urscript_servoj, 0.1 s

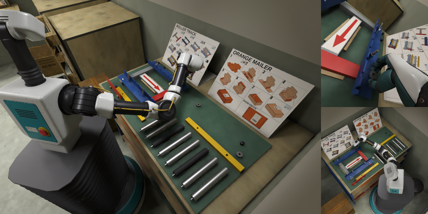R joints 43 52 80 74 -89 -40, 541 -492 62, 0 0 -100, 80 61 0, 23, tips 16 29 124, 25 66 125, 6 67 126, -10 40 66, -21 39 59. Torso joints 212. Base. Camera -329 -589 757, 66 20 -73, 22 -97 -6
servoj([0.7457, 0.9161, 1.4041, 1.2857, -1.5597, -0.6936])
rq_move(194)
set_thumb([0.016, 0.029, 0.124])
set_index([0.025, 0.066, 0.125])
set_middle([0.006, 0.067, 0.126])
set_ring([-0.010, 0.040, 0.066])
set_little([-0.021, 0.039, 0.059])
set_torso([0.212])
set_base([0.000, 0.000, 0.0000])

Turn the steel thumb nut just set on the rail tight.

servoj([0.7957, 0.8984, 1.3326, 1.2561, -1.5811, -0.7430])
rq_move(202)
set_index([0.024, 0.065, 0.125])
set_middle([0.006, 0.062, 0.124])
set_base([0.000, 0.000, 0.0001])
